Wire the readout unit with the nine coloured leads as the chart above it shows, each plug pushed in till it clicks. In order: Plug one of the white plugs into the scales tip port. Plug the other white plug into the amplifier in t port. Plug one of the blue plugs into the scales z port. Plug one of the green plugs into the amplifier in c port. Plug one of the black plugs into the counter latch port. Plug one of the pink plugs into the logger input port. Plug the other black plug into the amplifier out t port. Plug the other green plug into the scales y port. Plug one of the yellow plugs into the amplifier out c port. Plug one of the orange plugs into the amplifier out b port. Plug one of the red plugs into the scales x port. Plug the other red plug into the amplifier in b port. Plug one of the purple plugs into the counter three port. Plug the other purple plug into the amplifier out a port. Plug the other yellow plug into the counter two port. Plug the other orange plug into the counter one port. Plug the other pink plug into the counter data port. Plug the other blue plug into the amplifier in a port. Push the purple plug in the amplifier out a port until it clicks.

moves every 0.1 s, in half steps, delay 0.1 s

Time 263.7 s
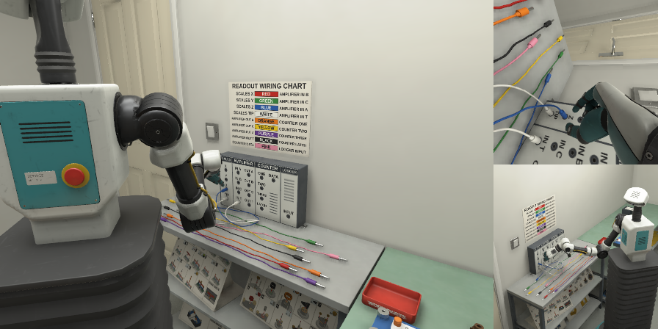C515 R468611564547574549428500569012t515528624i515566626m506543573r490540564l479539559e463594450

R599502423500550500500m500500501
R603504425500550498500
R605504425502552498500
R605504425502552498500
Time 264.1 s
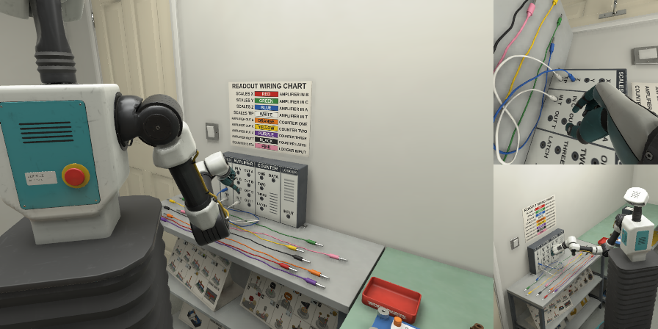C515 R488611549560574531455499589012t515528624i515566626m507543574r490540566l478539560e475596438

R603504425500552498500
R603504425500552498500
R605504425500552498500
R608504427500552498500
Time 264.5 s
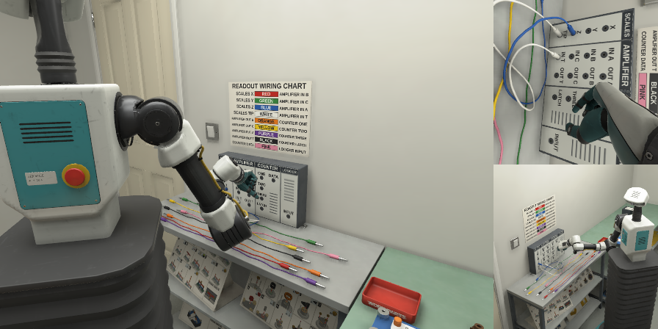C515 R509613533567574509489499599012t515528624i515566626m507543574r490540566l478539560e489593428

R608504427500552498500
R604508429500550498500
R600512431500548498500
R590524436500544500500
